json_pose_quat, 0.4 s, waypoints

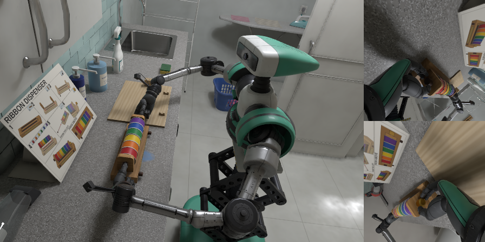R 521 -64 985, -1 100 -1, 44 0 -90, 25, tips 15 26 124, 23 66 125, 6 67 125, -10 41 60, -22 41 54. L 519 269 986, 2 -100 1, -22 0 98, 25, tips 15 -27 124, 24 -67 126, 6 -67 125, -10 -41 65, -21 -39 59. Base. Camera 371 937 1725, -4 -81 -59, -99 -5 13
{"right": {"position": [0.521, -0.064, 0.985], "rotation": [0.688, -0.690, -0.163, -0.154], "gripper": 0.025, "thumb": [0.015, 0.026, 0.124], "index": [0.023, 0.066, 0.125], "middle": [0.006, 0.067, 0.125], "ring": [-0.010, 0.041, 0.060], "little": [-0.022, 0.041, 0.054]}, "left": {"position": [0.519, 0.269, 0.986], "rotation": [0.704, 0.702, -0.072, 0.085], "gripper": 0.025, "thumb": [0.015, -0.027, 0.124], "index": [0.024, -0.067, 0.126], "middle": [0.006, -0.067, 0.125], "ring": [-0.010, -0.041, 0.065], "little": [-0.021, -0.039, 0.059]}, "base": [0.000, 0.000, 0.000]}

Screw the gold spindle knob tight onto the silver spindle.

{"right": {"position": [0.520, -0.063, 0.985], "rotation": [0.588, -0.589, -0.396, -0.387], "thumb": [0.015, 0.027, 0.124], "index": [0.023, 0.067, 0.126], "middle": [0.006, 0.068, 0.126], "ring": [-0.010, 0.040, 0.064], "little": [-0.021, 0.039, 0.058]}, "left": {"position": [0.520, 0.267, 0.985], "rotation": [0.698, 0.694, 0.130, -0.124], "gripper": 0.024, "thumb": [0.014, -0.028, 0.123], "ring": [-0.010, -0.040, 0.066], "little": [-0.021, -0.039, 0.058]}}
